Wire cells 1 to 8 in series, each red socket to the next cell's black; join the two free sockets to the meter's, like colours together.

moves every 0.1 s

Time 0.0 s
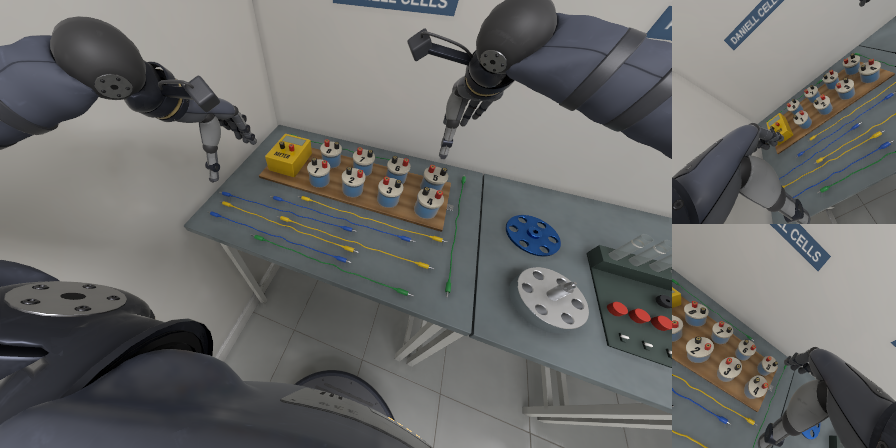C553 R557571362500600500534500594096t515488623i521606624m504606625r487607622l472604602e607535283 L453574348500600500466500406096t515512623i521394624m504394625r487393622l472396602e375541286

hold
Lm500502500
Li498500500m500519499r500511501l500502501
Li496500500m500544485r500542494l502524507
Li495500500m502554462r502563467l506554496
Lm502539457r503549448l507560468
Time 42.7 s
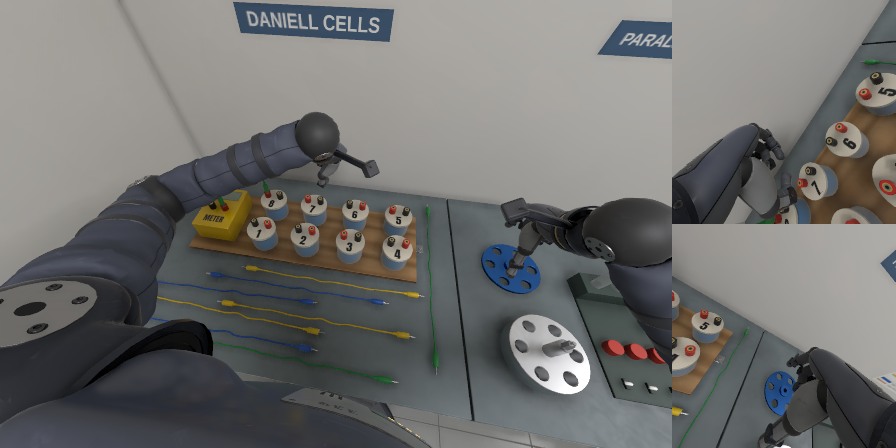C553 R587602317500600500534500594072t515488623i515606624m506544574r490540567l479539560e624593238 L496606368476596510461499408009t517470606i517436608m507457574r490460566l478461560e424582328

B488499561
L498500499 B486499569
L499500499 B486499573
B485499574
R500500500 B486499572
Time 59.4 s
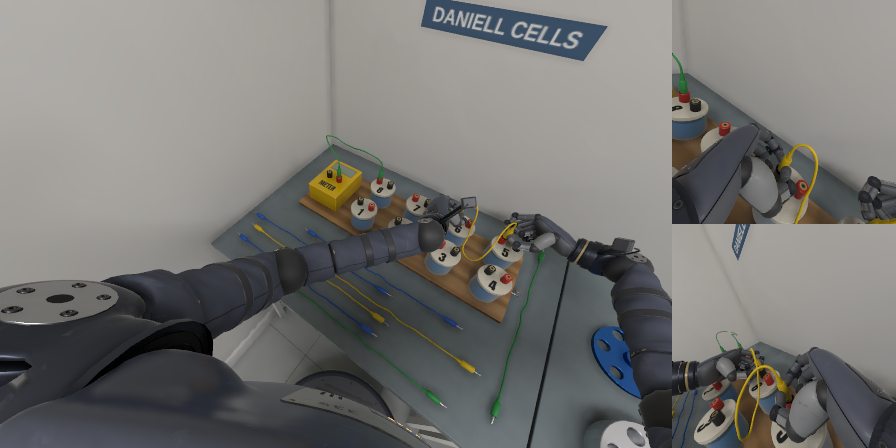C553 R610631344414549512504483599004t521533606i518560608m507545563r490543556l478542551e615600247 L588634362582555516519500402001t520464606i519441609m507455563r490457556l478458551e476610306

R499490501492503488500t501496501i500503500e517488484
R499491501491502488500e517485488
R500491501491501488500t499499500i499502500m500499502r500499501l500499501
R500491501492501488500t497500499m500499505r500498504l501498503
R500493501493501490500t497500499m500500506r500499503l501498505
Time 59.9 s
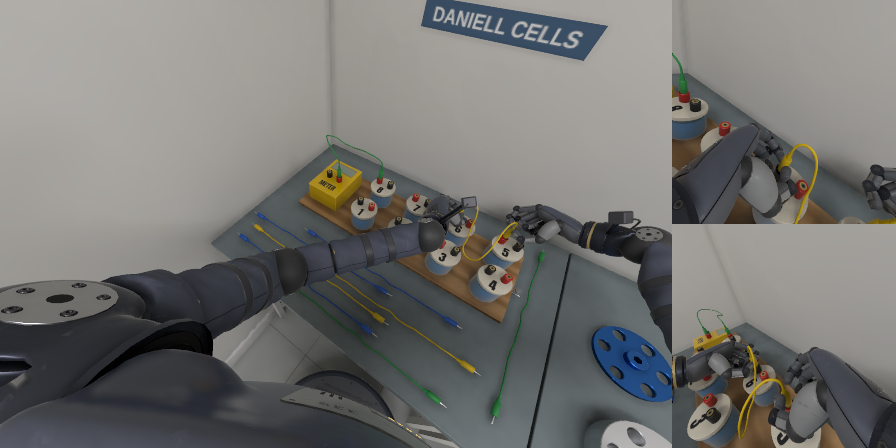C553 R610626344427568505505498600008t520530606i518563608m507544566r490541559l478540553e623592242 L588633362582555516519500402001t520464606i519441609m507455563r490457556l478458551e476610306

R500496500496500494500t497500500i500501500m500500506r500499507
Rm500500505
Rm500499505r500499505l500500502
Rt499504500i500496500l500500503
Rt499505500i500495500
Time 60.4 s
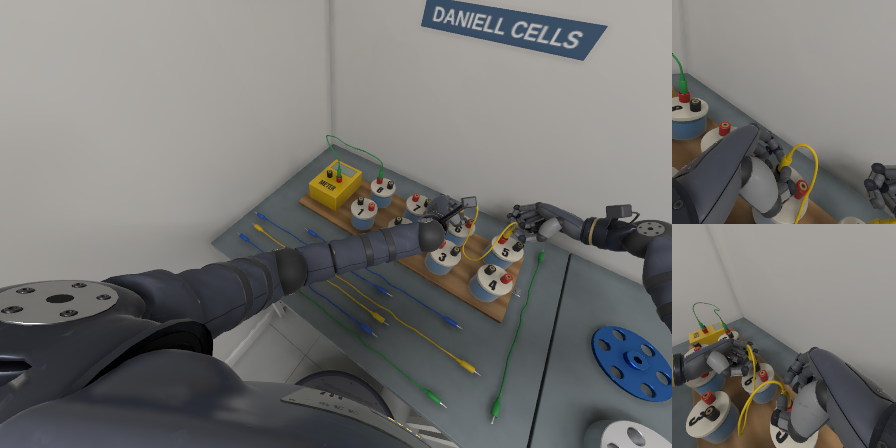C553 R610626344429571504505500600006t518532606i518562608m507543574r490540566l478539558e625591242 L588633362582555516519500402001t520464606i519441609m507455563r490457556l478458551e476610306

Rt500504500i501495500
Ri501495500
Rt500501500i500495500
Rt500501500i500495500
Rt500502500i501495500
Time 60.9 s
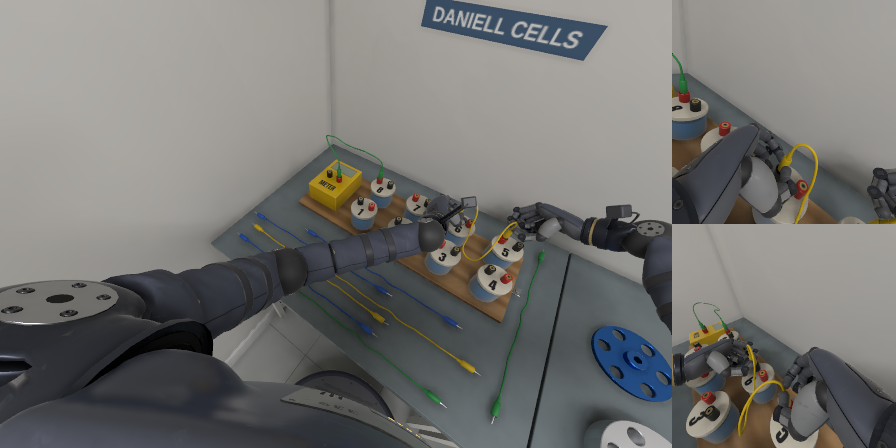C553 R610626344429571504505500600000t517536607i519555608m507543574r490540566l478539559e625591242 L588633362582555516519500402001t520464606i519441609m507455563r490457556l478458551e476610306

Rt500499499i500499499
Rt501503498i501496498m500500499r500500499l501500499
Rt501506497i501494496m500500497r500500497l501500497
R500501500
R500504500m500500497r500500497l501500497
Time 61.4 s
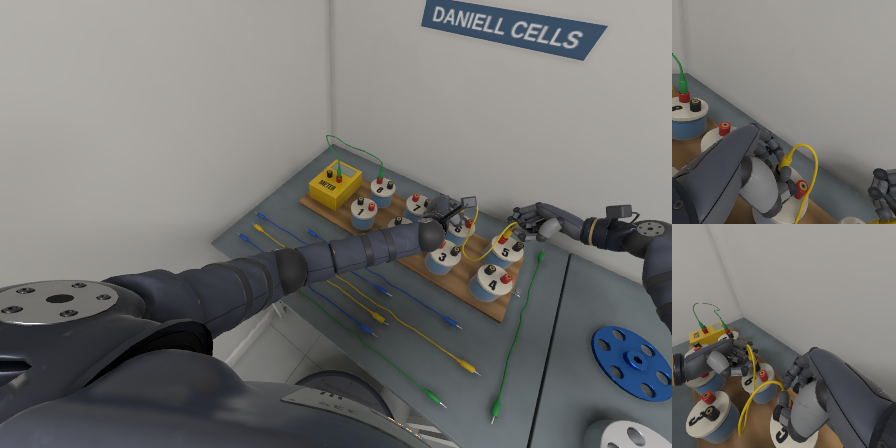C553 R610626344429571504505499600000t518536606i519554608m507544571r490540563l479539556e625591242 L588633362582555516519500402001t520464606i519441609m507455563r490457556l478458551e476610306

R500508499m500500497r500500497
R500512497i501494497m500500497r500500497l500500498
R500514496m500500497r500500497l500500498
R501517496
R501520495m500500497r500501497l500501498
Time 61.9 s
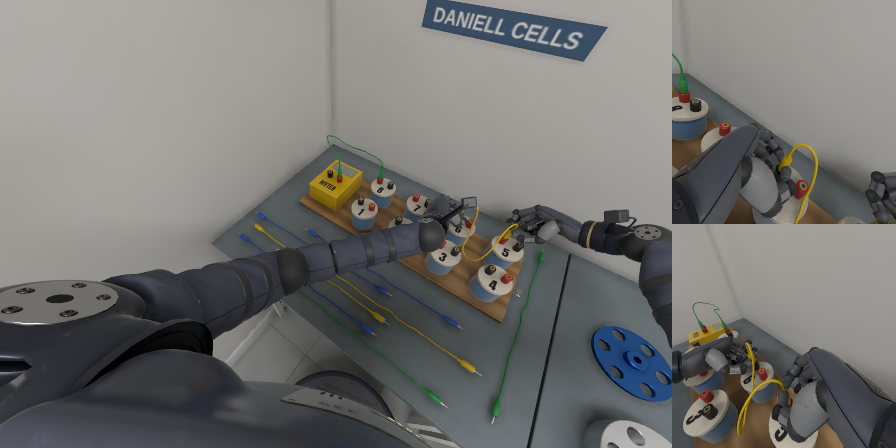C553 R611628344429570505505498600000t520536606i519554607m507544567r490540559l479539553e624592242 L588634362582554516519500402001t520464606i519441609m507455563r490457556l478458551e477610307

R501518495
R501518495m500500497
Rm500501498r500501499l500501499
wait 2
R501513497m500501499r499501499l500501499 L500499500t500484490i503517488m500500499
R500507498 L500497500t500489494i502513493e497498503
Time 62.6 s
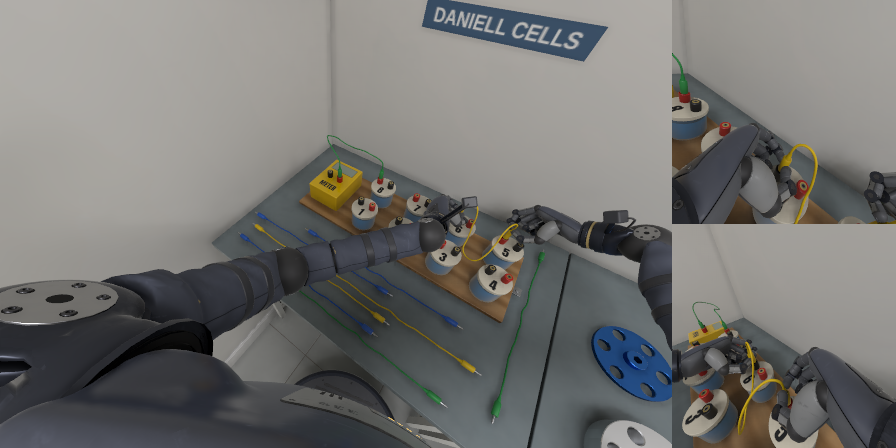C553 R611628344429571505505498600000t520536605i519554607m507545563r490542556l478542551e624592242 L588633362582555516520500402001t520464606i519441609m507455563r490457556l478458551e477610307

R500502499 Lt500496498i501505498m500501500e497498503
R499498501498500500500r500501500 L499495500t501501500i500499500m500500501
R499497501t499503498i501498498m500499503r500500501l500499501 L494489499t501502500i499497500
R500496500t499498499i500505499m499499506r500499506l501498505 L489483497t501504501i499497500
R504491499t499494502i499510500m499499510l501499506 L483484492t500504501i499496500
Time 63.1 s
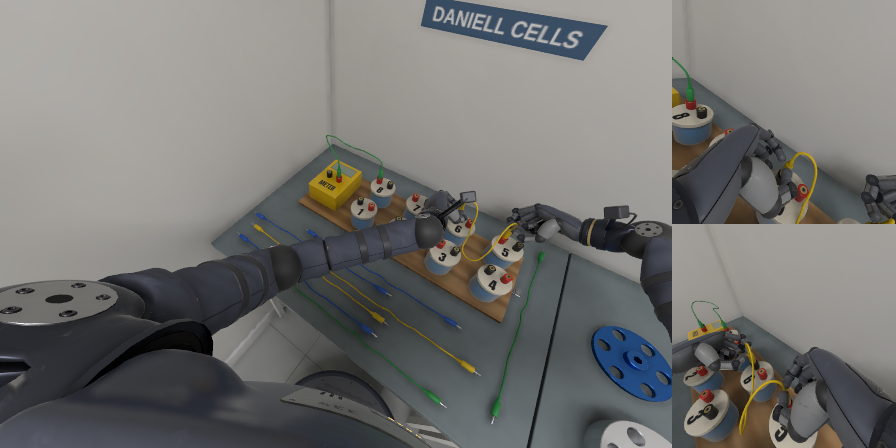C553 R611627344429571503505500600000t518535605i519556607m506544567r490541560l478540554e624591242 L585628361582555516520500402006t520467607i519438609m507455563r490457556l478458551e473610308

R508484500t499493503m500499508l501498507 L480486486t499503500i499496499m500501505r500502503l501502502
R508480500t500496501m500499504r500500502 L475484482t498502499m500500506r500502506l501502505e474506501
R507478500t500499499m500500502r500500502 L472480480i500500499m500500506r500501504l501502505e471505502
R513478499500498497500r500500502 L474483482m500501505r500500502l500500502e476504501
R522480498500495493500r500500502 L480487486500500501500t499500500m500501504r500500502l500500502e482502500
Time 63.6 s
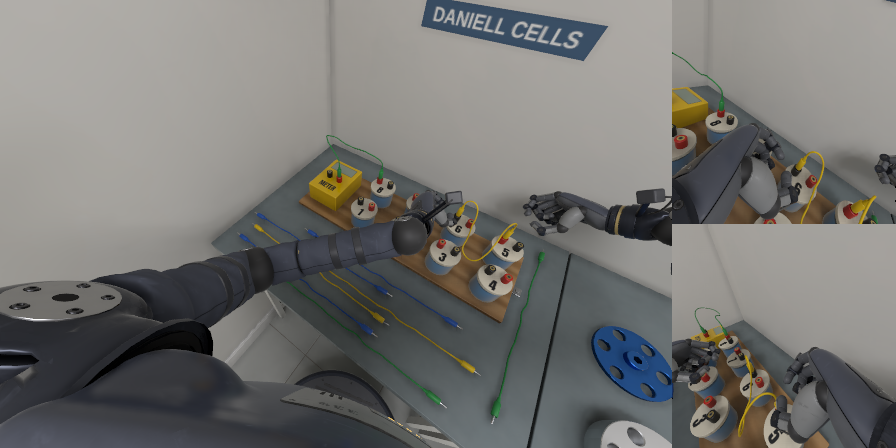C553 R617616344432573502503500600009t518530607i518564608m506544574r490541564l479539559e627586243 L572619352582555516520500402009t518470606i518436608m507456572r490459561l478461556e461613308

R524488498500492489500r500500502 L483489489500501504500m499501503
R521499499500490486500 L484489491499501506500r500500502
R518505500501489485500 L484489492498501508500m500500501r500500502l500500502
R517505499502489484500 L482489492498502509500r500500502
R516507499502489484500 L482488493498502510500r500500502
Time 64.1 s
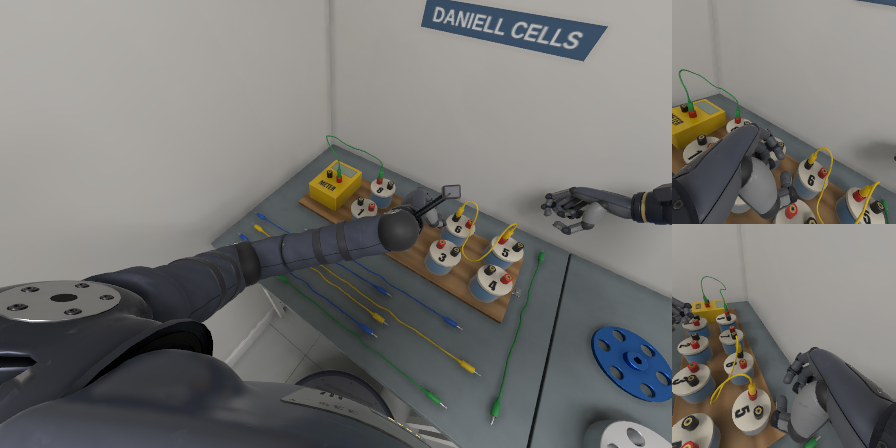C553 R628617343454588493484500599009t518530607i518564608m506544574r490541566l479539559e627579250 L562614347574566513518500402009t518470606i518436608m506456574r490459565l478461559e455611311

R516507498502489484500 L482488494499502510500l501500501
R516508499503489484500 L482489496499502510500r500501501
R515510499504489485500 L481489499498501509500e494488513
R514511499505488485500 L481490503498501509500
R514512499506488485500 L482491507499502510500
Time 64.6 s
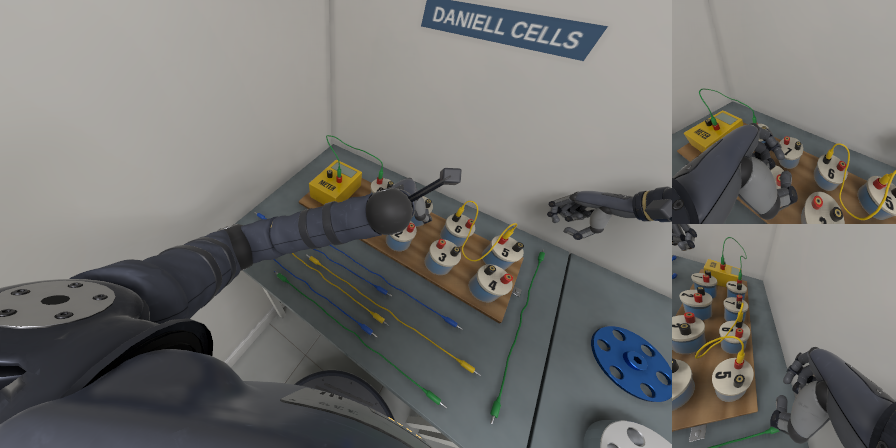C553 R638622343482598493463500593009t518530607i518564608m506544574r490541566l479539559e627577253 L552609346562578509515500401009t518470606i518436608m506456574r490460566l479461559e452606317

R513513499506489486500 L484493512499502510500
R512514498506489486500 L486495516498501510500
R511514499508489486500 L486497517498501510500
R510515499508489486500 L485498516499501509500
R508516499508489487500 L483498514499502509500
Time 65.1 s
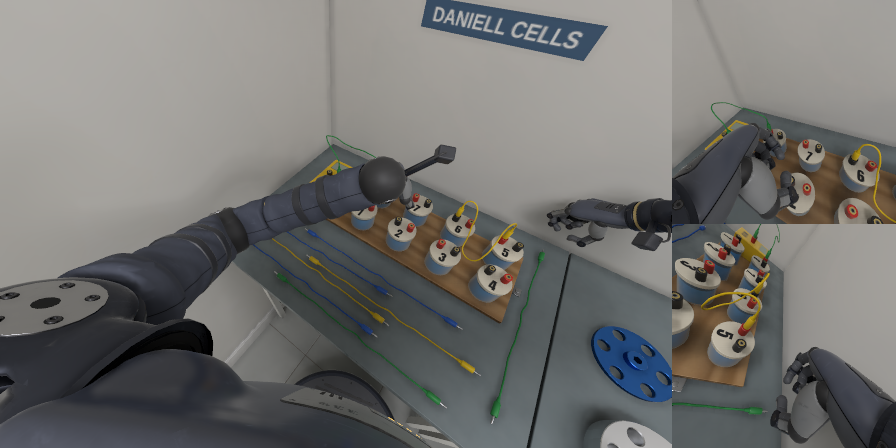C553 R645630343508600505444500583009t518530607i518564608m506544574r490541566l479539559e627580249 L543607354547588506512500401009t518470606i518436608m506456574r490460566l479461559e450599322

R507516499509489487500 L481498512499502510500
R507517498510489487500 L480498510499501510500e491487509
R506518498510489488500 L479499507499501510500
R505519499510489489500e500509488 L477499506499502510500
R504519499511489489500 L476499504500502509500
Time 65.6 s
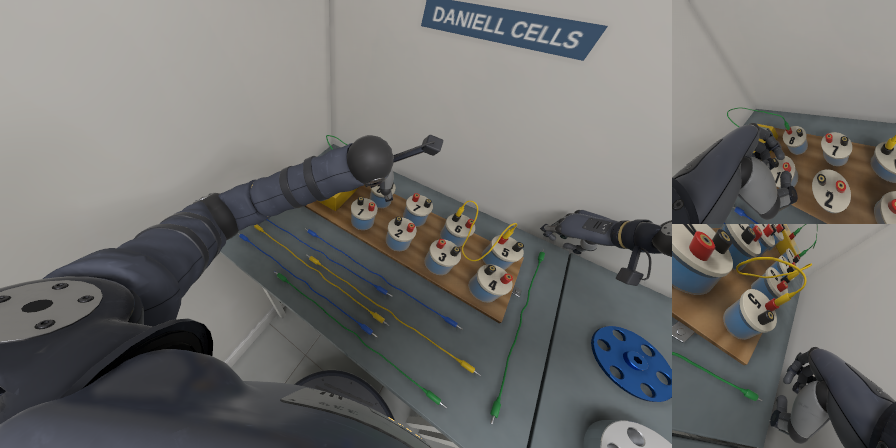C553 R649639343526593527429500570009t518530607i518564608m506544574r490541566l479539559e627585243 L530606358531595503509500400009t518470606i518436608m506456574r490460566l479461559e444593326

R503520499512489489500 L475499503500501507500
R502521499511490490500 L476499501
R501520500508493494500 L485500500500500502500
R500518500504496497500 L495500500500500501500
R501512500
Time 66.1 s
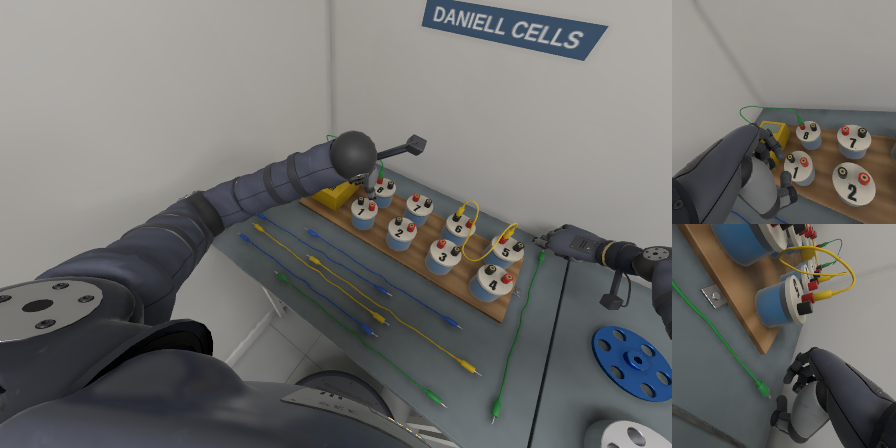C553 R650649343532584544420500560009t518530607i518564608m506544574r490541566l479539559e625591240 L523606359526597503509500400009t518470606i518436608m506456574r490460566l479461559e438592326

R501506500 L501500500
hold
R499500500
hold
hold
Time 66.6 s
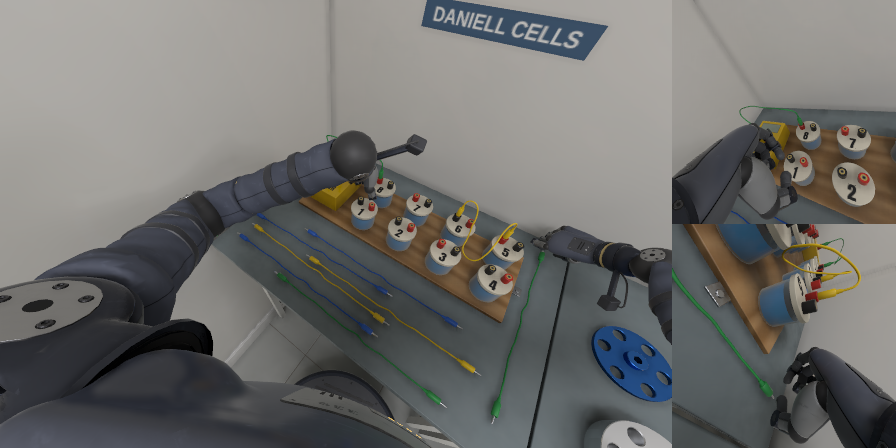C553 R650650344532584544420500560009t518530607i518564608m506544574r490541566l479539559e624592240 L523606359526597503509500400009t518470606i518436608m506456574r490460566l479461559e438592326

hold
R500507499
R499515499500499500500
R499517499
R499514500
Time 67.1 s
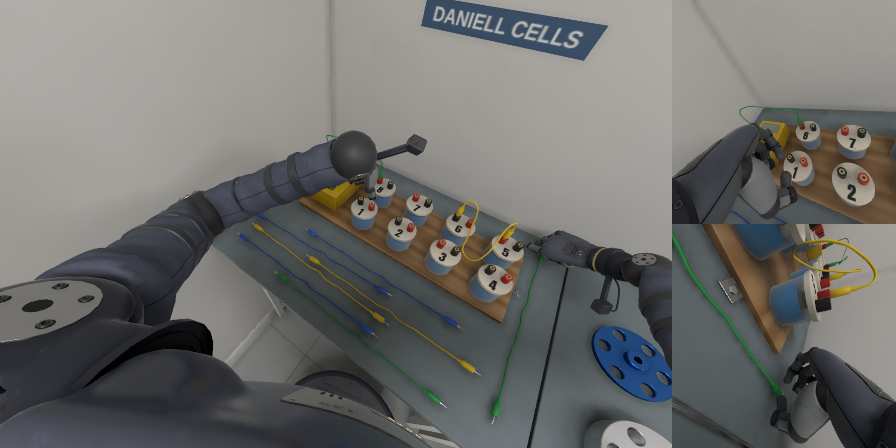C553 R650655343532584544419500559009t518530607i518564608m506544574r490541566l479539559e622594242 L523606359526597502509500400009t518470606i518436608m506456574r490460566l479461559e438592326

R500511500
R500508500
R500504500
R500503500
R500502500
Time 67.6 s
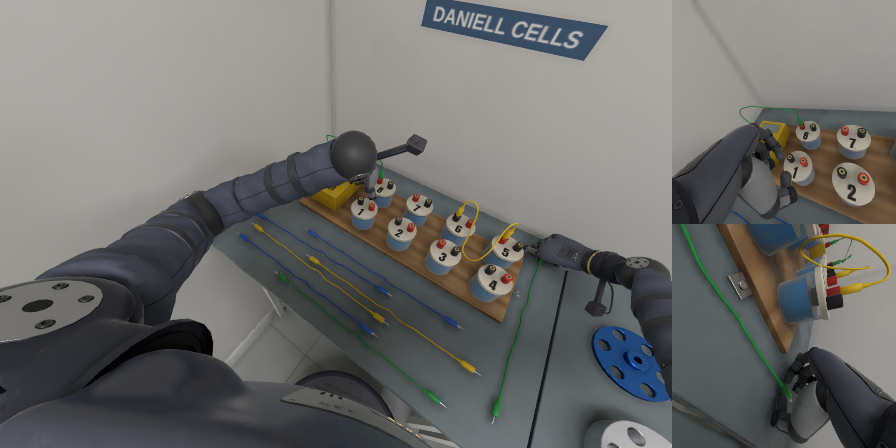C553 R650658343532584544420500559009t518530606i518564608m506544574r490541566l479539559e621595244 L523606359526597503509500400009t518470606i518436608m506456574r490460566l479461559e438592326

hold
Rt500504500i500496500
Rt500505500i500495500
hold
Ri500495500
Rt500498500
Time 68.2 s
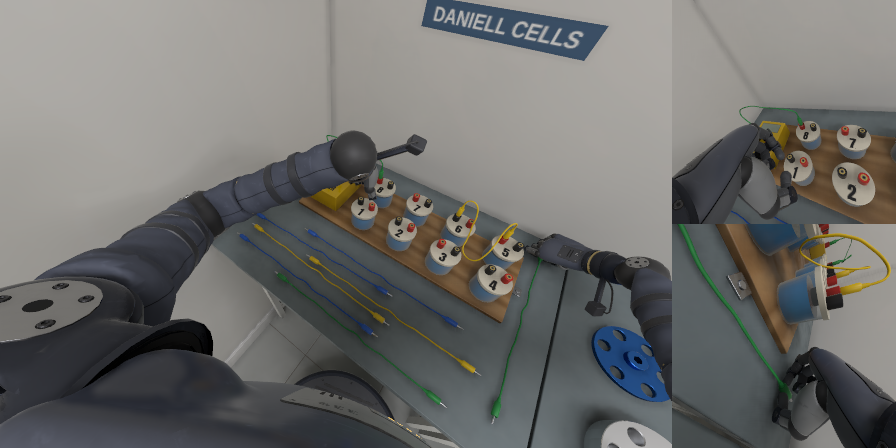C553 R650658343532584544419500559003t517534606i518560608m506544574r490541566l479539559e621595244 L523606359526597503509500400009t518470606i518436608m506456574r490460566l479461559e438592326

Rt500499499i500498499
Rt501503497i501496497m500500497r500500498l500501498
Rt501507496i501495496r500500497l501500497
Ri501495498m500500497r500500497l501500497
Rt500507498i501494498m500500497r500500497l501501497
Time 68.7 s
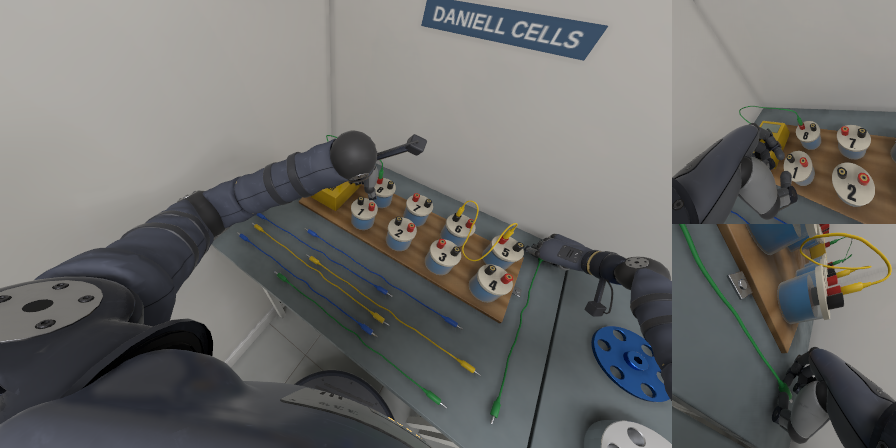C553 R650658343532584544419500559002t518534605i518559607m506544571r490541563l479539557e621595244 L523606359526597502509500400009t518470606i518436608m506456574r490460566l479461559e438592326

Rm500500497r500500497l501500498
Ri501493498m500500497l500500498
Ri501493497m500500497r500501497l500500498
R500500500
R498494498t501507497m500500497r500501497l500501498
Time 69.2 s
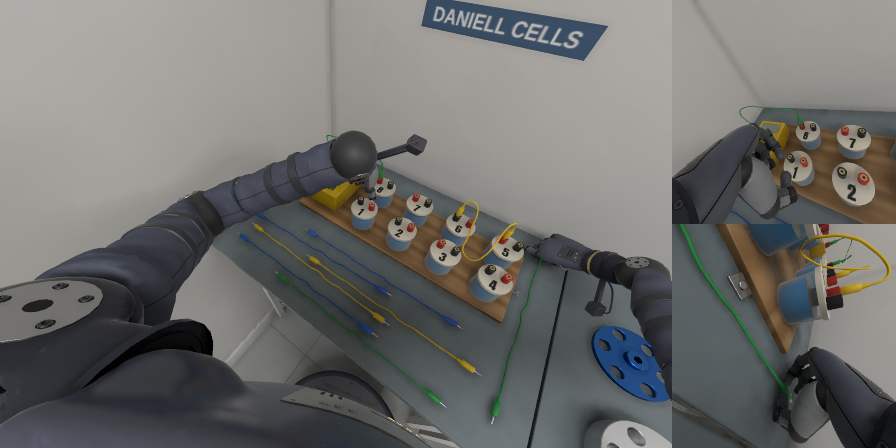C553 R650658343532584544419500559002t518534606i518558607m506544566r490541559l479540553e621595244 L523606359526597503509500400009t518470606i518436608m506456574r490460566l479461559e438592326

R495486497t501506497i501494497m500500497
R492477495498502502500t501503498i501496498r500501498
R489472494494504505500t500502499m500501499l500501499
R490473495491507508500i501497499m500501500r500501500l500501500e512482495
R491476496489508510500t500503499m500500501
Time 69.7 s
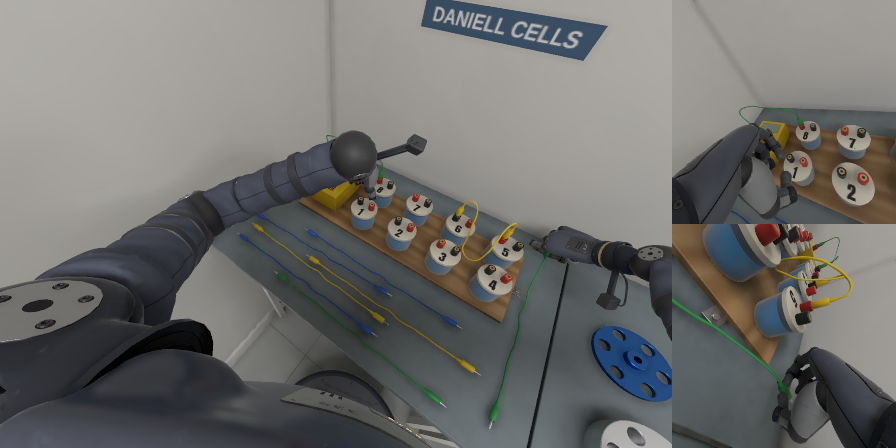C553 R646647341529589535423500564002t518534606i519558608m506545563r490542556l478541551e626590238 L523606359526597503509500400009t518470606i518436608m506456574r490460566l479461559e438592326

R491479496488509511500r500500501
R490480495488509512500i500496498m500500501
R491480494488509512500l501500501
R490479494488509513500
R489480495489509513500
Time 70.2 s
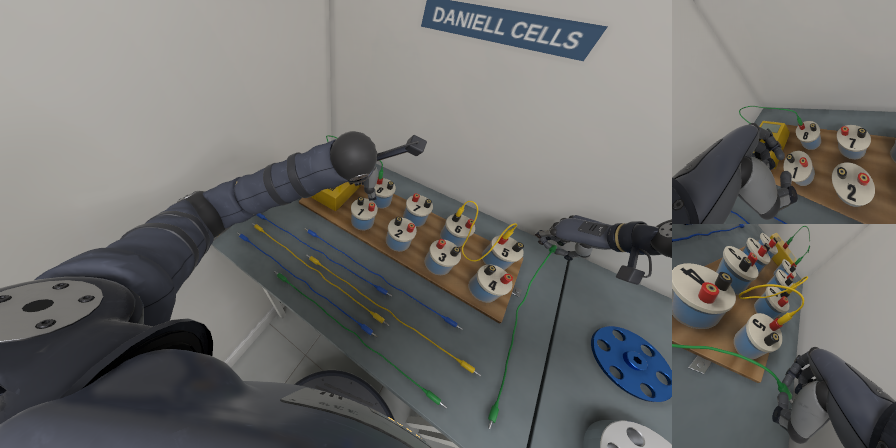C553 R640637337512599511435500576002t518534606i518558608m506544565r490542558l479541552e629584241 L523606359525597502509500400009t518470606i518436608m506456574r490460566l479461559e438592326

R489481495490510513500
R488482494490510514500
R488482493491509514500
R487483492492509514500
R486484492492509515500
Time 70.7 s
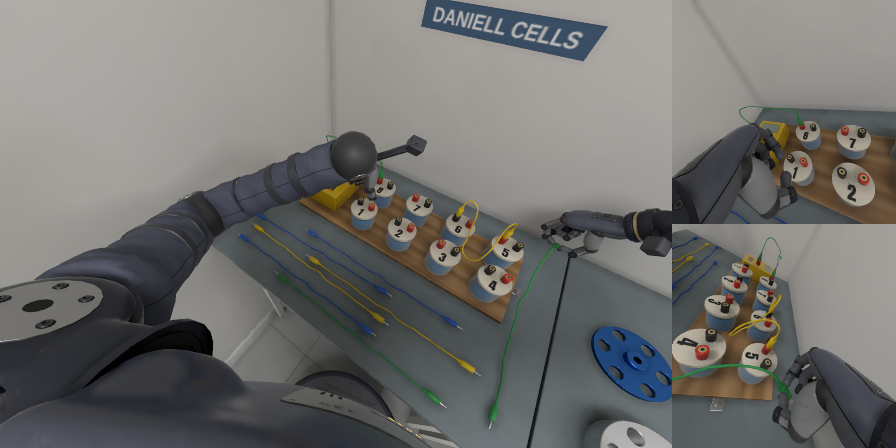C553 R633627332488599493449500586002t518534606i518558608m506544565r490542558l479541553e630580242 L523606359526597502509500400009t518470606i518436608m506456574r490460566l479461559e438592326

R486485492492509515500
R485487491492509515500
R483489490493509516500
R482491490494509516500
R482494489494509516500e503502485
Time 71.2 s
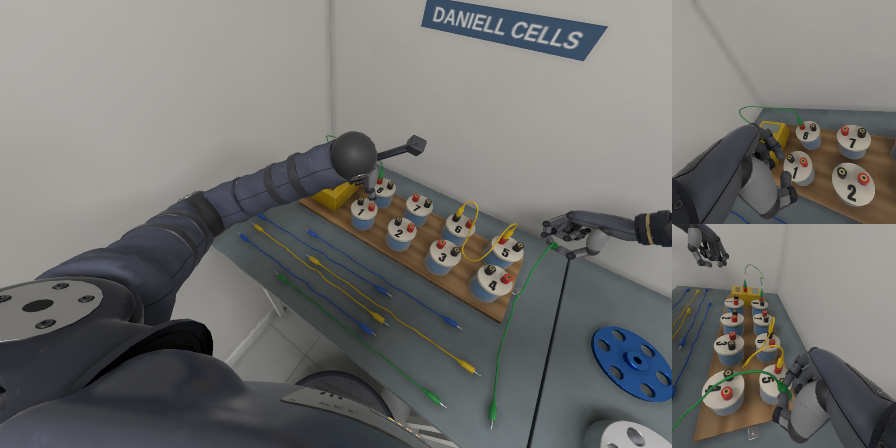C553 R623620327459590484465500594002t518534606i518558608m506544565r490542558l479541553e631581238 L523606359526597502509500400009t518470606i518436608m506456574r490460566l479461559e438592326

R481497489495509516500
R481499488496509516500
R481501488496509516500
R481502488496509516500
R480503489497510517500
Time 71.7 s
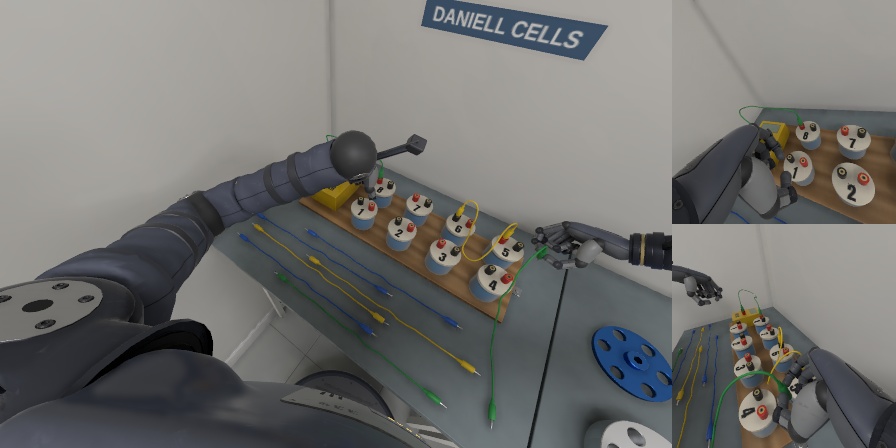C553 R612619321432572487481500598002t518534606i518558608m506544565r490542558l479541553e632584227 L523606359526597502509500400009t518470606i518436608m506456574r490460566l479461559e438592326

R479506488498509517500
R480509488499508515500
R484513490499506510500
R489515493500503505500
R494510497500501502500
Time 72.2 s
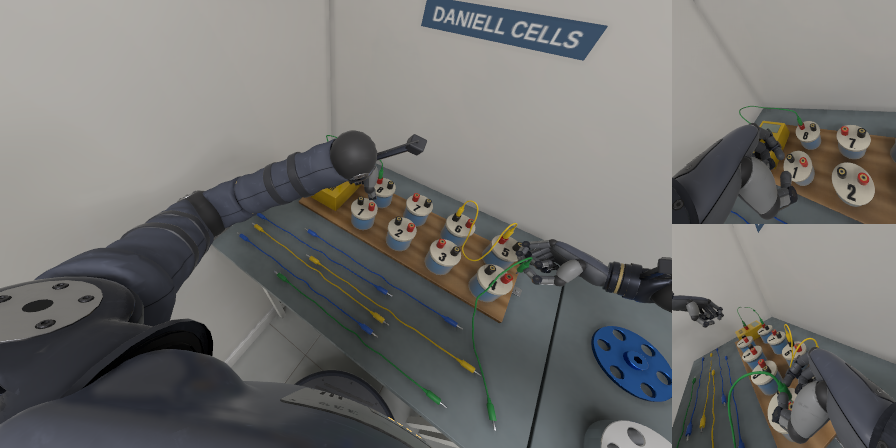C553 R602624316417555495494500600002t518534606i518558608m506544565r490542558l479541553e630588217 L523606359526597502509500400009t518470606i518436608m506456574r490460566l479461559e438592326

R497505499
hold
hold
hold
R500502501500500502500t500504499i501495497
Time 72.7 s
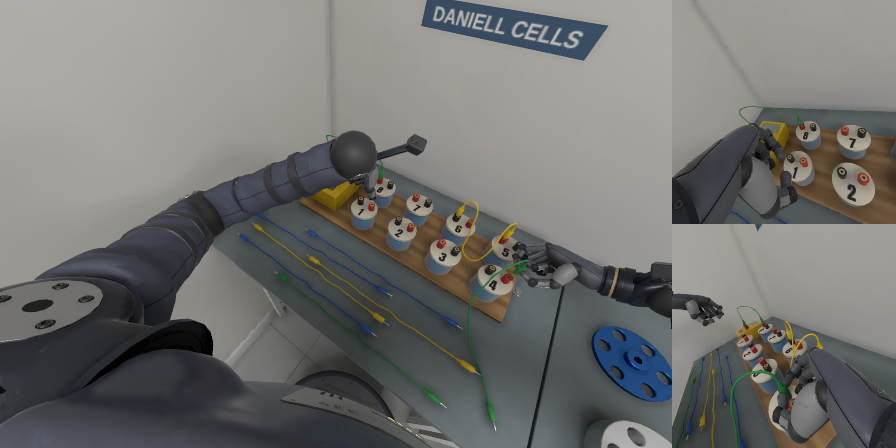C553 R602625315416555495494500600002t518534606i518558608m506544565r490542558l479541553e629589217 L523606359526597502509500400009t518470606i518436608m506456574r490460566l479461559e438592326

R499504502500500503500m500500499r499500499l500500499
R499505501i501494497
R500504500m500501498
R500503500r500501499l500500499
R500503500
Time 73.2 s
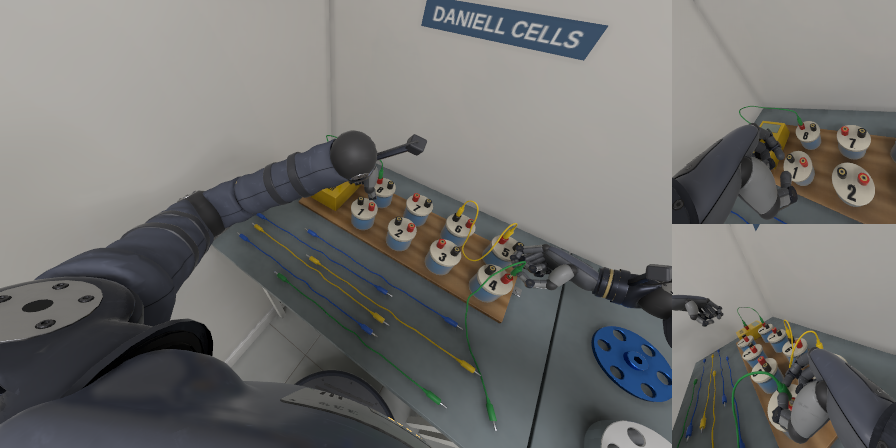C553 R601627316415552495494500600003t517534606i518558608m506545563r490543557l478541551e628591218 L523606359526597502509500400009t518470606i518436608m506456574r490460566l479461559e438592326

R500503500
R500502500
R500501500
hold
hold
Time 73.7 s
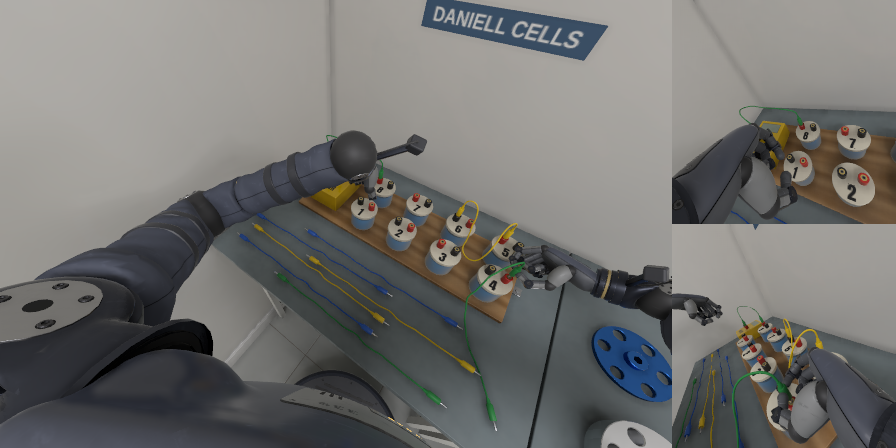C553 R601628316415552495494500600003t517534606i518558608m506545563r490543556l478541551e628591218 L523606359526597502509500400009t518470606i518436608m506456574r490460566l479461559e438592326

hold
hold
Rt501508497i501492496
R501501500t502510496i502491495
R501503500
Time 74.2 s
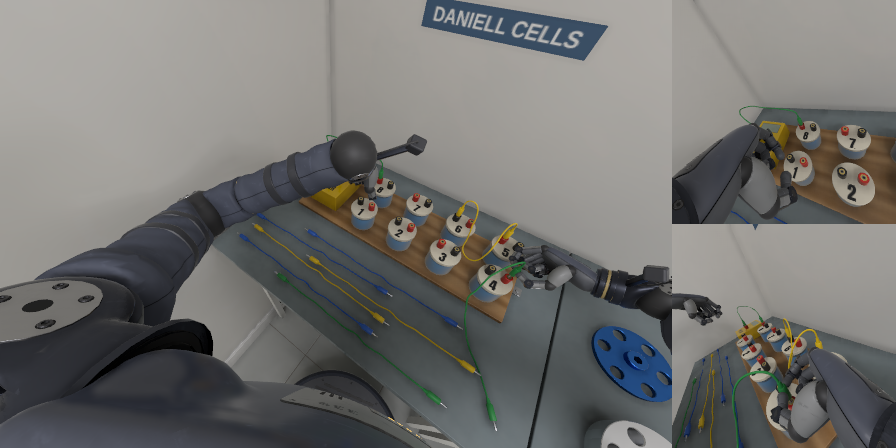C553 R602628316415552495494500600002t518534606i519558608m506545563r490543556l478541551e628591218 L523606359526597502509500400009t518470606i518436608m506456574r490460566l479461559e438592326

R500505499t501511495i502489494
R500507498
R500510498t501513493i503487492
R500511498t500515492i503485490
R500511498t501517491i504483489
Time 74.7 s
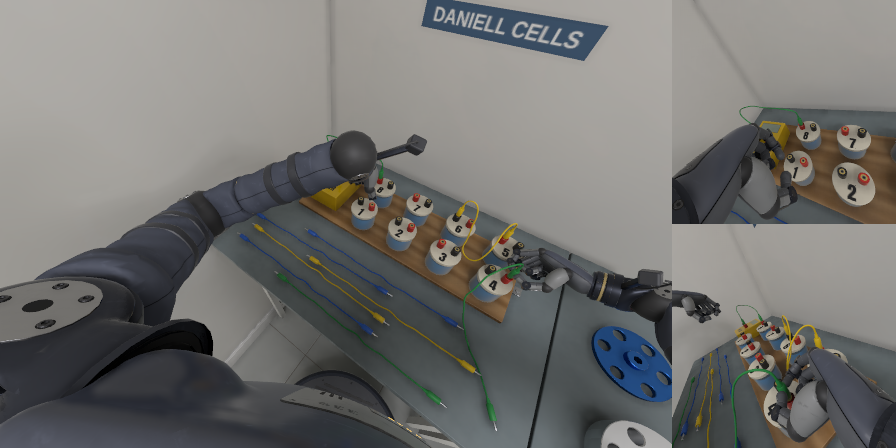C553 R602631316415552495494499600002t520535606i519558608m506545563r490543556l478541551e628593219 L523606359526597503509500400009t518470606i518436608m506456574r490460566l479461559e438592326

R500513497t500519489i504481487
R500514496t500520488i504480485
R500512497
Ri504479485
R500505498t499519489
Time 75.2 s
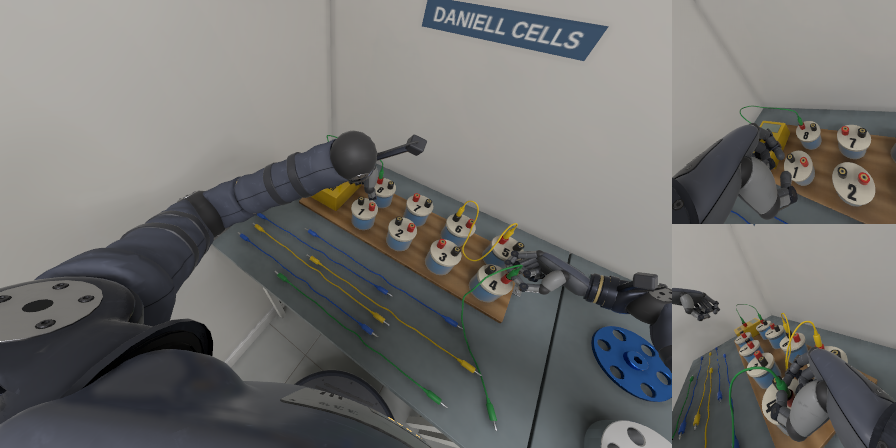C553 R602633316415552496494499600001t521536606i519558608m506545563r490543556l478541551e627594219 L523606359526597503509500400009t518470606i518436608m506456574r490460566l479461559e439592326

R500503499
R500501499
R500499499
R500499500
hold
Rt500517490i504480485r500500499
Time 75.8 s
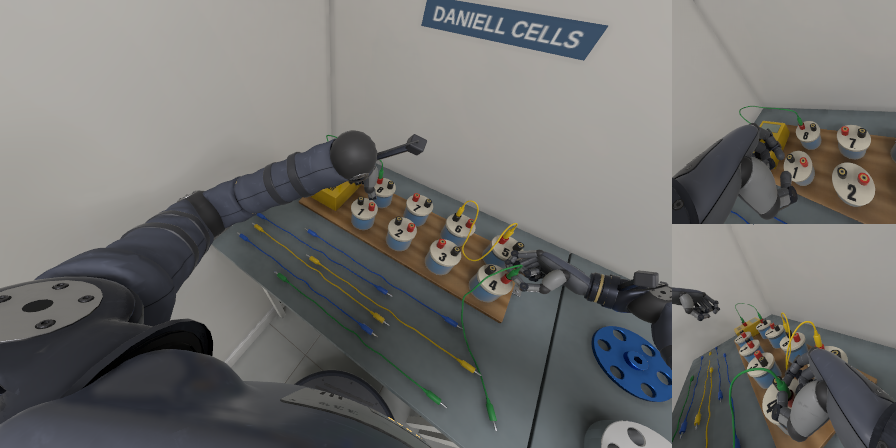C553 R601632316415552495494500600001t519536606i519558609m506545563r490543556l478541551e627593219 L523606359526597503509500400009t518470606i518436608m506456574r490460566l479461559e438592326

Rt499513493i503484488m500500499l500501499
Rt498508496i502488491r500501498
Rt498507497i502488492r500501499
Rt499509496i503487491
Rt499508497i503488492
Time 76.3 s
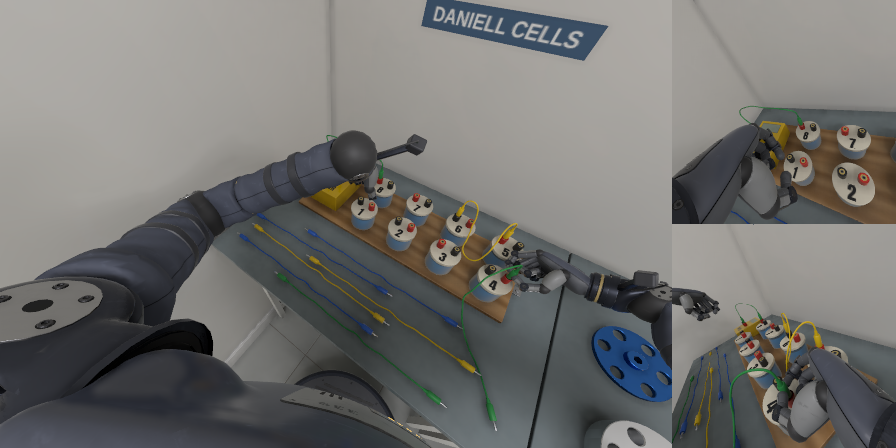C553 R601632316415552495494500600002t519535606i518558608m506545562r490544555l478542550e627593219 L523606359526597503509500400009t518470606i518436608m506456574r490460566l479461559e438592326

R501500500t499509496i503487491m500500501r500500501l501500501
R500498500t499507497i501490493
R500496500t498504499i499493496m501500500r499500500
Rt501501500i501497499m500500499r500500499l500500499e502495500
R501496500t501500500i501500500
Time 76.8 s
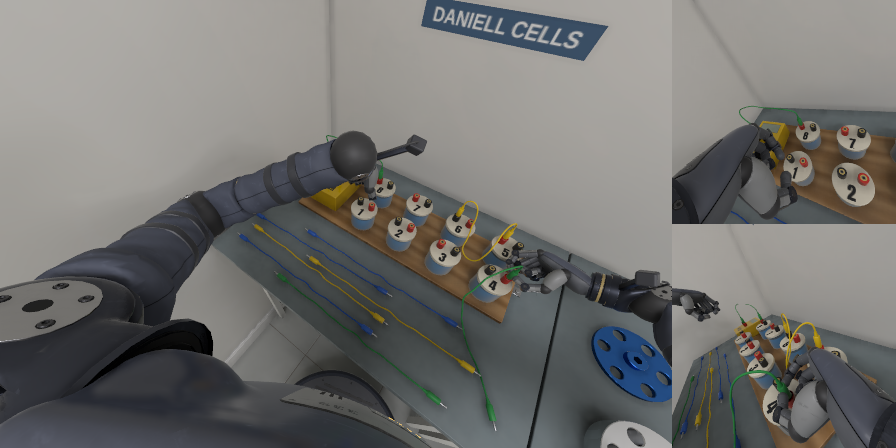C553 R602632316415552495494500600003t518534607i520558609m507545562r490544555l478542550e627593219 L523606359526597502509500400009t518470606i518436608m506456574r490460566l479461559e438592326

R505490500t502498500i502502500
R511484499t501497500i501503499
R517483496t500496500i501504500
R523485491t499498500i499504500m500499505r500500503l501498502
R532482487i498503500m500500507r500498504l500499504
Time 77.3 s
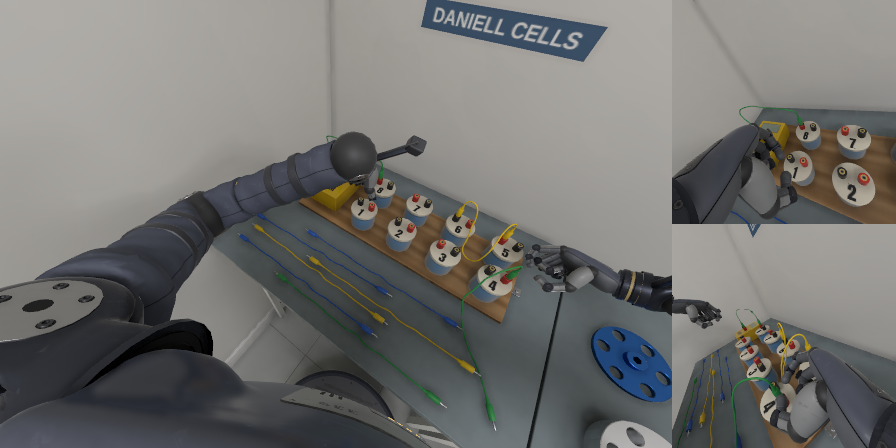C553 R610624313415552495494500600009t518530607i520563608m506545564r490543557l478541551e630589218 L523607359526597502509500400009t518470606i518436608m506456574r490460566l479461559e438592326

R538478484500500499500m500501507r500497507l501498507
R535477485500500493500i498501500m500500506r500496505l500499504
R529479488500499485500m500499505r500497504
R524480491501499481500m500498504r500500502l500500502
R519479495501500481500r500500502
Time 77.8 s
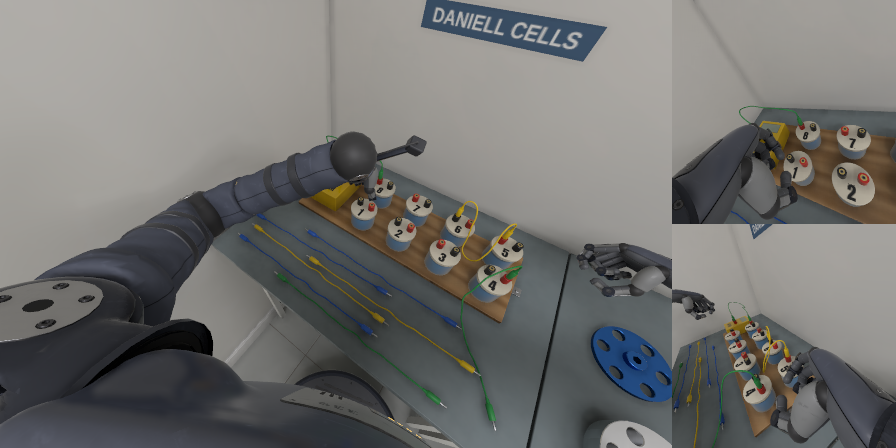C553 R627613307428570495494500600009t518530607i518564608m506544573r490539564l478540557e634578213 L523607359526597502509500400009t518470606i518436608m506456574r490460566l479461559e438592326

R510480502501500481500
R500482509501500481500r500500502l500500502
R488487515501500481500r500501502l501499502
R481492519501500481500
R477496520501500480500
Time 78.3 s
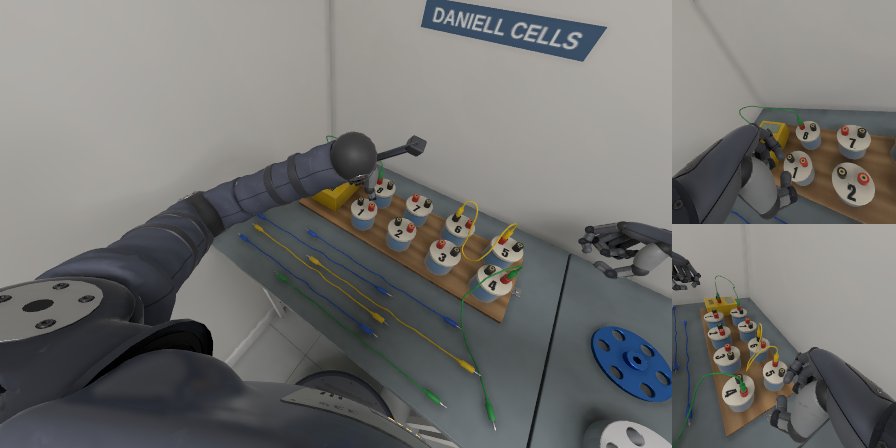C553 R625607314457590497494501600009t518530607i518564608m506543574r490540566l479539560e637571213 L523607359525597503509500400009t518470606i518436608m506456574r490460566l479461559e438592326

R479497521501500481500
R486497522501500487500
R494498521501500492500e499505520
R499499513e500501513
R500499505
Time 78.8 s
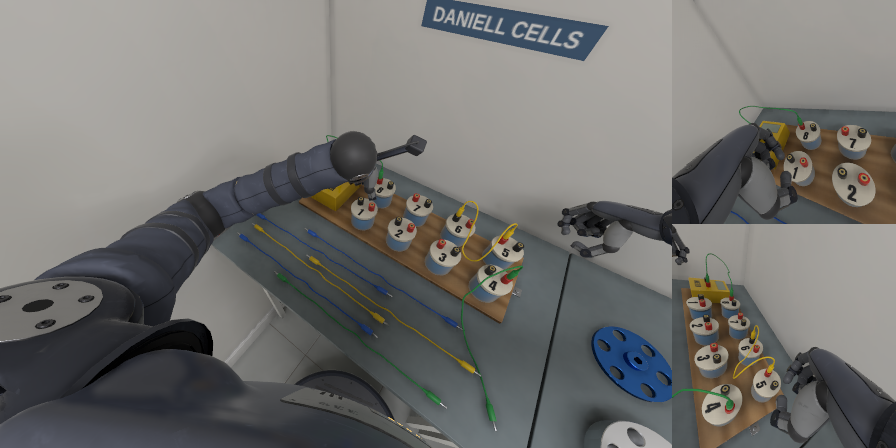C553 R620606323474597498494500600009t518530607i518564608m506543574r490540566l479539560e637572221 L523606359525597502509500400009t518470606i518436608m506456574r490460566l479461559e438592326

hold
hold
hold
hold
B499500497
